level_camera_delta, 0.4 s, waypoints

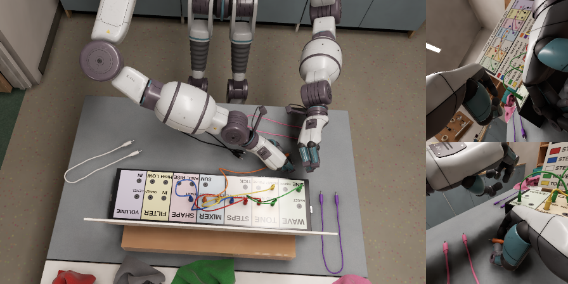R 287 1191 512, 55 79 29, 48 -1 -88, 12, tips 24 35 133, 26 81 135, 8 54 93. L 342 1065 412, 22 57 -79, 44 67 60, 0, tips 24 -46 133, 27 -71 135, 9 -54 93. Base. Camera 1194, 2 90 43, 100 -3 0

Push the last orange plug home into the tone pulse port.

R501512501500500500501t500500500i500500500m500500500 L500500500t499500501i500500500m500500500 B500500500
